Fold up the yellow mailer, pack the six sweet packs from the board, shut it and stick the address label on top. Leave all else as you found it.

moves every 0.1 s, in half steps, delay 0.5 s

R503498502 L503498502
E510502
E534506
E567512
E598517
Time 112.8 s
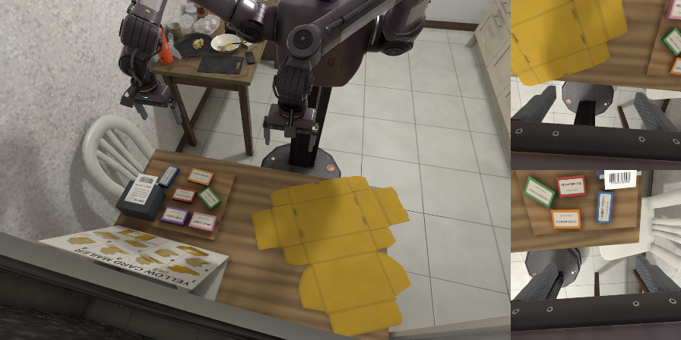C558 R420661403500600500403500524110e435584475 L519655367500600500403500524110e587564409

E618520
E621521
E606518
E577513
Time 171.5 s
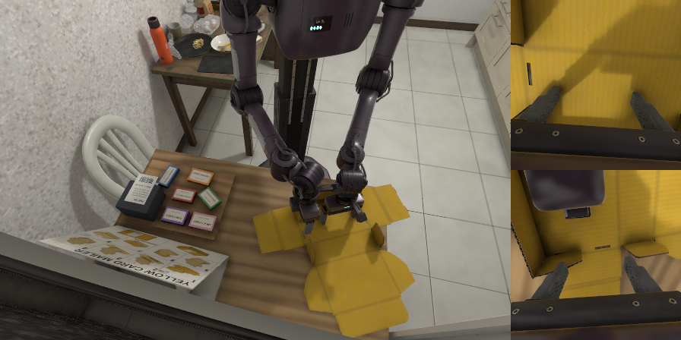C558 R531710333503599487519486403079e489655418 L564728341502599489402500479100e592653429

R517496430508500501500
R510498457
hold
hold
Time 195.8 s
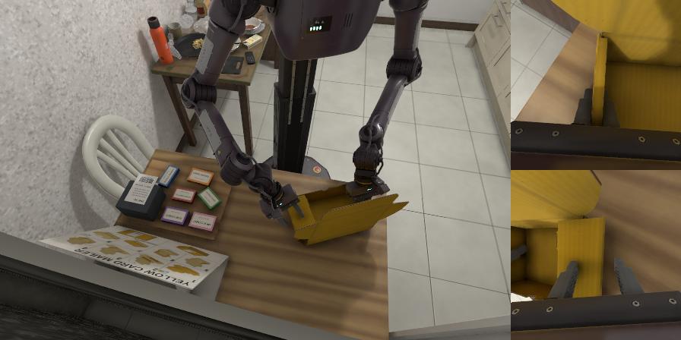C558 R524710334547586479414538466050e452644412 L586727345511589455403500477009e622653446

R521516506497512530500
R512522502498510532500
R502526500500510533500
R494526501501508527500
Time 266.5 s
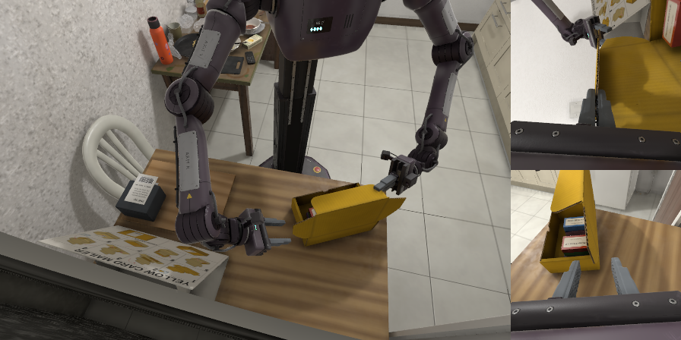C558 R515685314580557518522500403043e458612369 L581677341418489445506596472002e651636444

L503488492535500508500
hold
L500496502502500500500
L499496504
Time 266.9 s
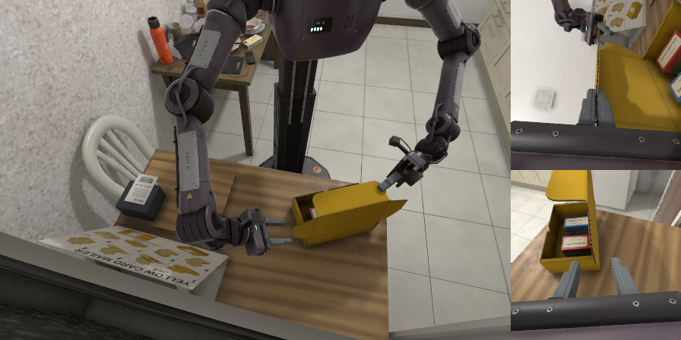C558 R515685314580557518522500403043e458613369 L581673339418505444497599514002e655633447

hold
L501498504
L520492512508500501500
R501498504 L543484522519500505500
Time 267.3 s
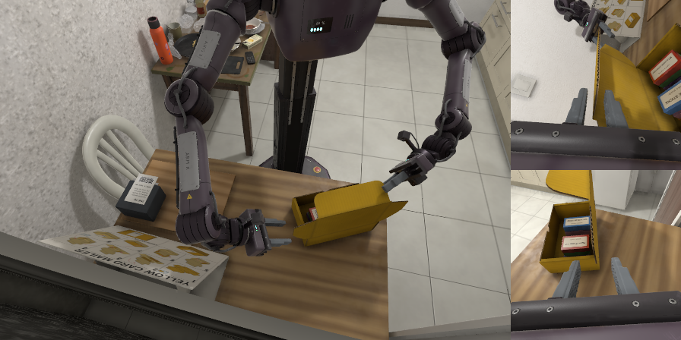C558 R515685314580557518522500403043e458613369 L581671337417514446492593536030e657631446

L555486524530500505500
L556494518536498504500
L552504507546496506500
L549514499556494506500
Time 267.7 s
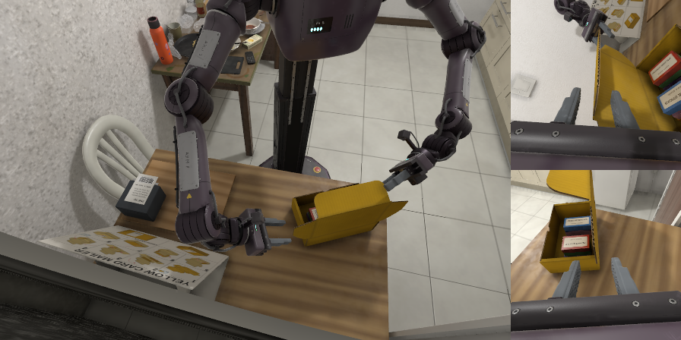C558 R515685314580557518522500402043e458613370 L582671338417514446492593537042e657631446

L550520493562492503500
L548522492562492503500
L542524491562494503500
L534530490563494501500
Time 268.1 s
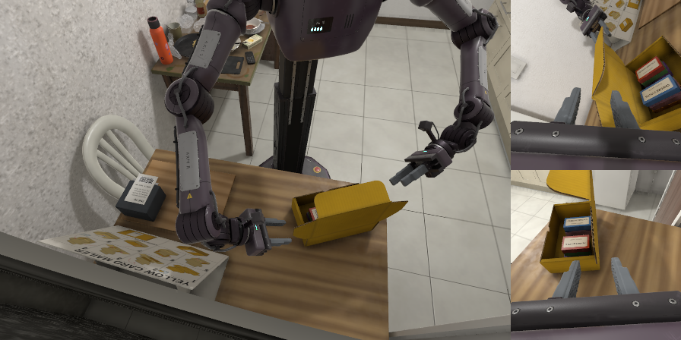C558 R515685314580557518522500403043e458613369 L595670342417526450487577562042e663623449

L519544483561496499500
L506558477560498496500
L499540484541500497500
L497512495
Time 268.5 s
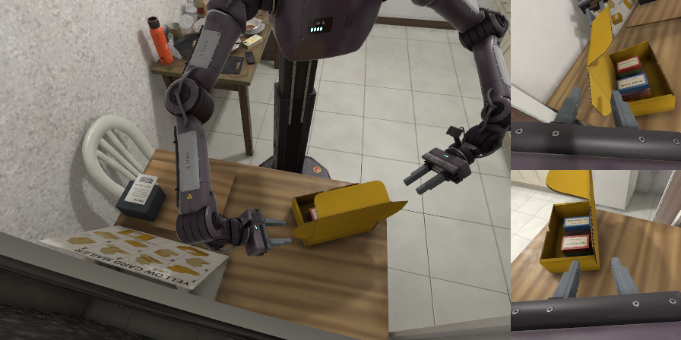C558 R515685314580557518522500403043e458613369 L605674340419542460481545587042e664621443

hold
hold
hold
hold
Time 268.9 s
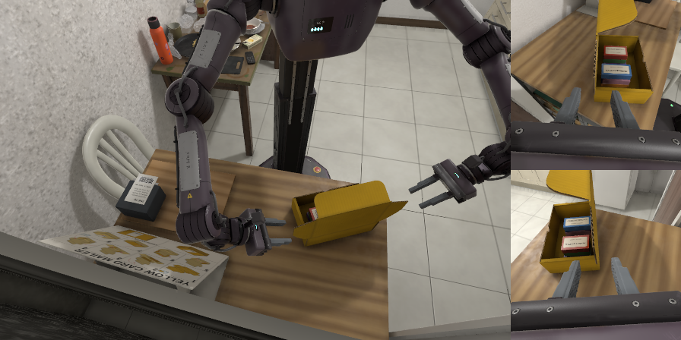C558 R515685314580557518522500402043e458613370 L608684335419556480478503598042e658621423

hold
R503498507
R503498509
hold
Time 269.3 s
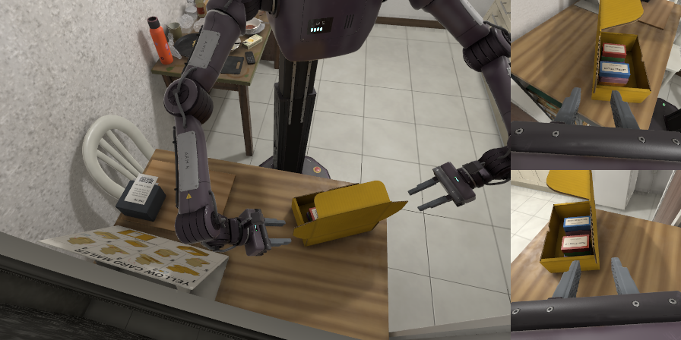C558 R515685314580557518522500402043e458613370 L608685336420557482478500598042e657620419

hold
hold
R517508507 L484510497
R533520510e512506500 L467522494
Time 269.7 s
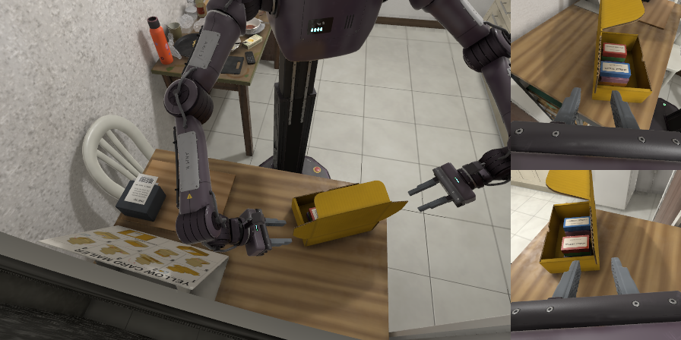C558 R515685314580557518522500403043e457613370 L608685335420557482479500598042e657620419

R538526513498500500500e506508501 L461526493498500500500
R536524513e510508502 L461524493
R538524513498502500500 L461524493
R536522513498502500497 L465522494498500498497
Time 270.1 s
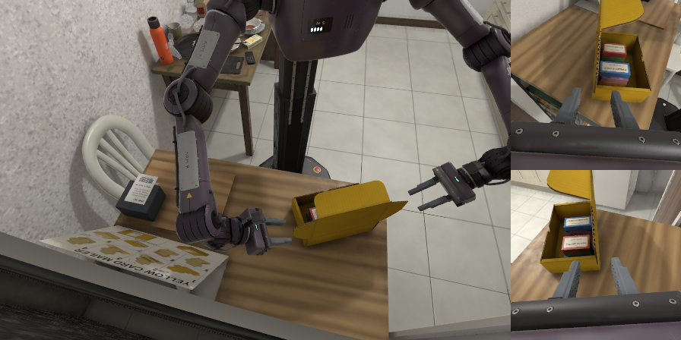C558 R517686315580557518522500402043e458614370 L607686335420557482478501598042e656621418

R521514508 L480514498
hold
hold
R499496504500500500497 L499498504500500500497
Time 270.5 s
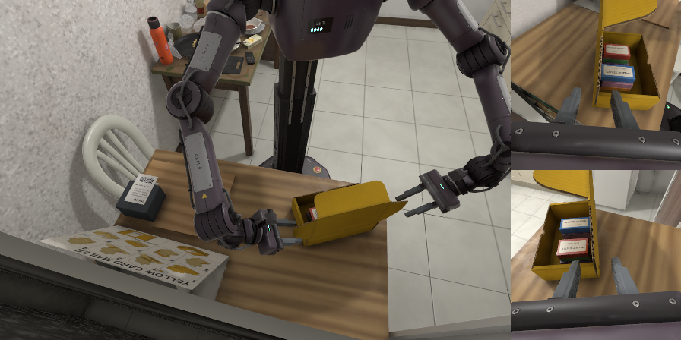C558 R524691316580557518522499403043e458615371 L600691333420557482479501598042e653623416

hold
R501498504500500500497 L497498504500500500497
hold
R499498506500500500497 L500498502498500500497
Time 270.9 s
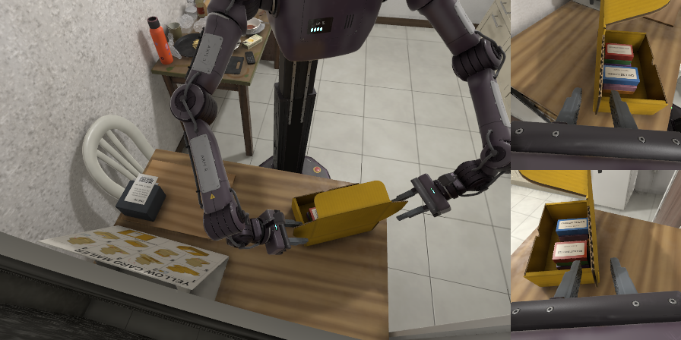C558 R528694317580558517522499402040e459618372 L596694332420557481479502598039e650625415

hold
R499496504500500500497 L499498504500500500497
hold
R501498504498500500497 L500498502500500500497
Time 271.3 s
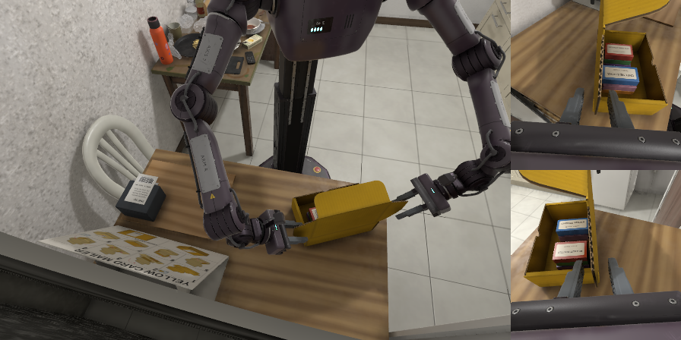C558 R528694317580558517522499402034e460618372 L596694332420557481479502598033e650625415

hold
R499498504500500500497 L499498504500500500497
hold
R501496504500500500497 L499498504500498500497
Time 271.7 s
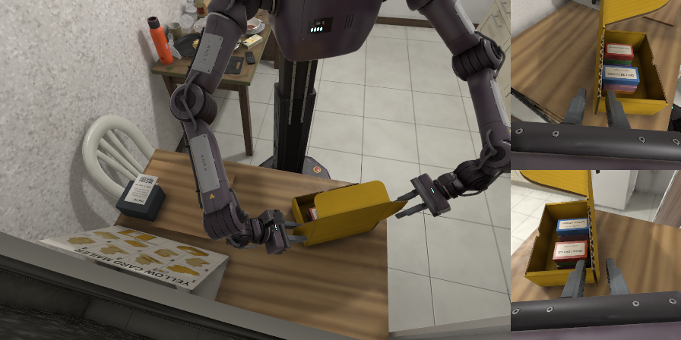C558 R528694317580558517522499402028e460617372 L596694332420557481479502598027e650625415

hold
R499498504500500500497 L500498502500500500497
R499498504 L500496502
R501498504500500500497 L498498502500500502497
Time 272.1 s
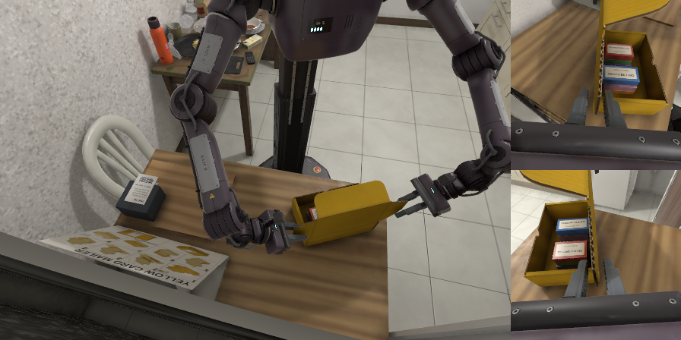C558 R528694317580558517522498402022e459618372 L596694332420557481479502598021e650625415

hold
R499498504500500500497 L499498504500500500497
hold
R501498506500500500497 L499498504498500500497
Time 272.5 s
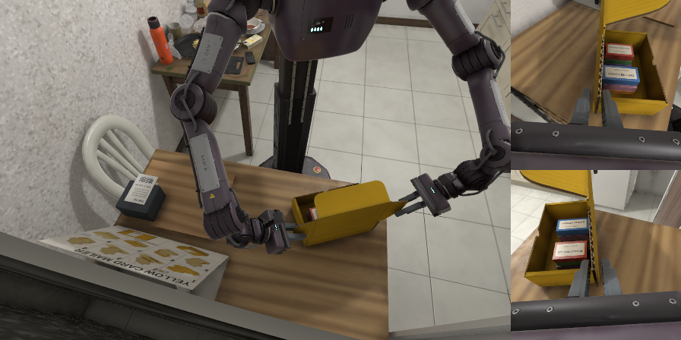C558 R528694317580558517522498402016e459618372 L596694332420557481478502598015e650625415

R501498506
R499498504500500500497 L500498502500500500500
hold
R501498506500502500500 L499498504500498500500
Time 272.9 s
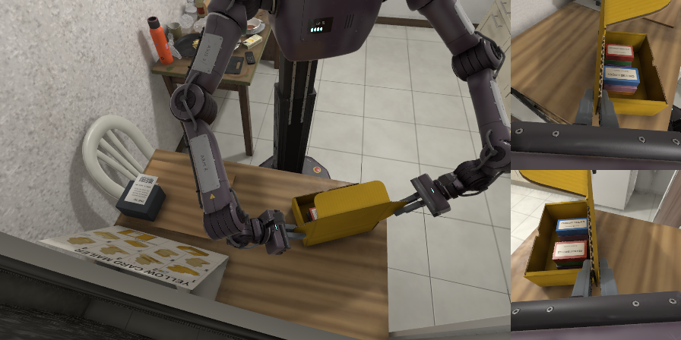C558 R528694317580558517522499402010e459618372 L596694332420557481478502598007e650625415

R502500513500518500500 L497500508500480500500
R501500516500536500500 L494500513498462500500
R500500522500548498506 L491500519498452500500
R502500525498556498500 L489500518498444502500
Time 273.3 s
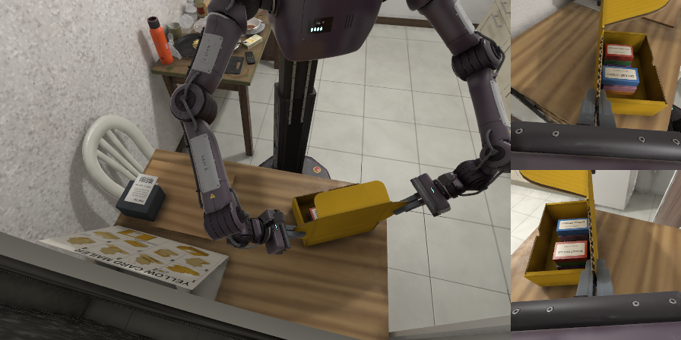C558 R528694317580558517522499402002e460618372 L596694332420557481478502598002e650625415

R506502521498562498500 L485500516495438503500
R509502520499564496500 L483500515495434503500
R511500520499564496500 L481500513495434503500
R515500521497564493500 L480500511493436503500
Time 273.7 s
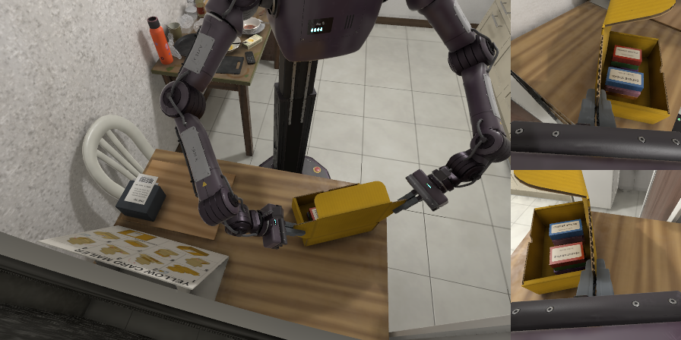C558 R528694319582558497498498400002e446624387 L595694334427557463456503590003e654631432

R517500519495564493500 L478500508493436505500
R517500517497562493500e535548563 L479500506493436505500
R518500513497562491500e555556555 L479498504495438505500
R518500511497562491500 L479500504495438505500
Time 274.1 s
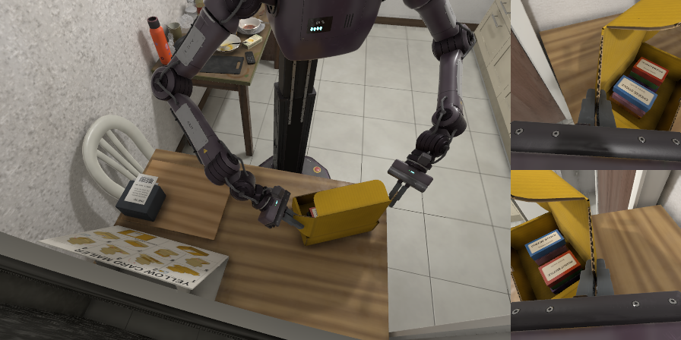C558 R528694323574556463457496410002e437629405 L593694337449555434423504563003e653635450

R520500512497562491500 L481500503493436505500
R520502512494562489500 L479502504491438506500
R515506517484554487500 L480506509483446505500
R506514523464530485500 L487514518464468498500e435508486
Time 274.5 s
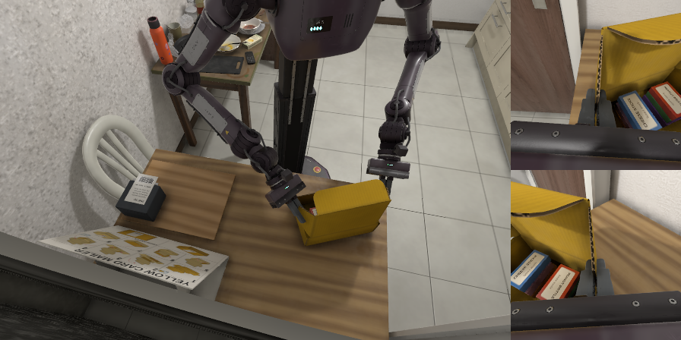C558 R531694326549552430419496441002e439636422 L590694339486551415402504519003e639645464

R497522530449506487500 L491520527449494489500e488500498
R490526531444486494506 L497524530445516480500
R489524527451478499500 L500522524455522480500
R495516515473486501500 L500512512476514488500
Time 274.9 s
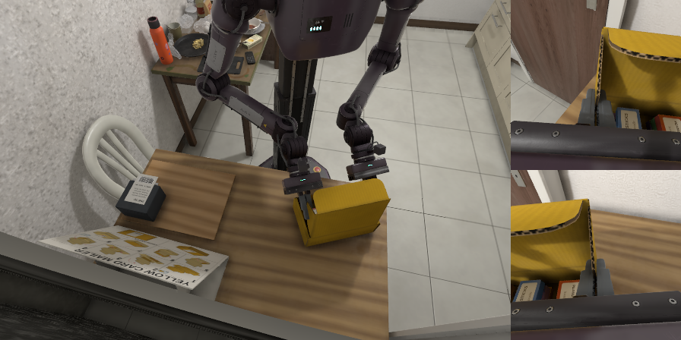C558 R535695329510545411401502490002e467653434 L585695340529545415406498467002e604655462

R501506506492496501500 L499502504493504495500
hold
hold
hold
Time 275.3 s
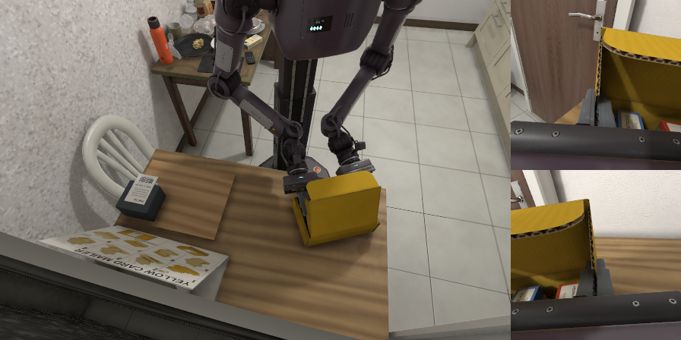C558 R533700333515511402401503485002e469653436 L584700345528511405404497471003e603655462

hold
L500498502500500500530
hold
hold
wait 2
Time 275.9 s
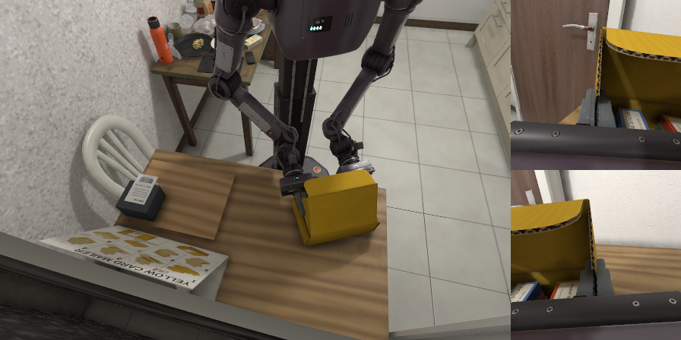C558 R533701334518504402402502482002e470654436 L584701345525504403403498475002e604655461

R502500502500498498500
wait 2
L498500510
L493498539500502498500
L490494565503504496500
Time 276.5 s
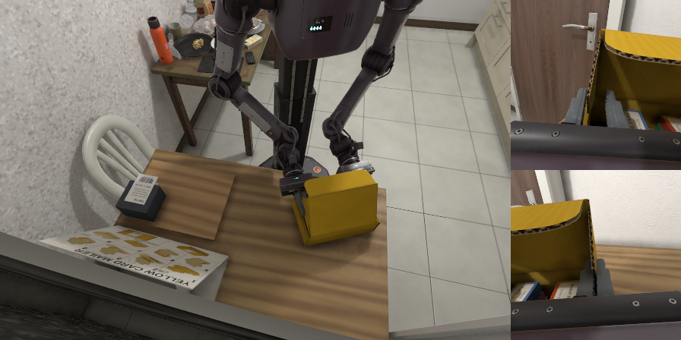C558 R533701334519504402402502481002e470653436 L584701345525504403403498475032e605655461

L499486575508504499500
L512474569516504503500e564476554
L535456555532502506500e591466549
L544444536540502501467e596458541
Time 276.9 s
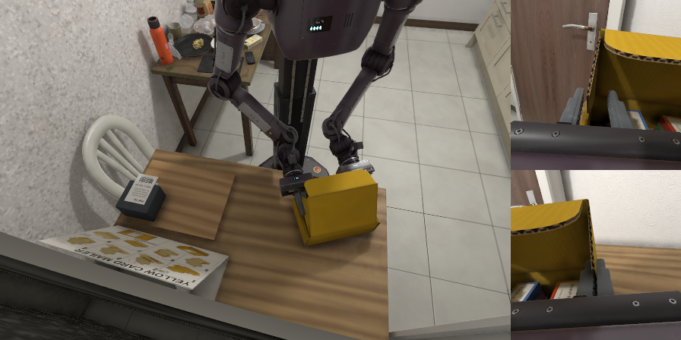C558 R533701334519504402402502481002e470653436 L584701347525504403403498475032e605655464

L528448513537514484500
L512454492531526465500
L502458476526532456500
L497458469524534454500
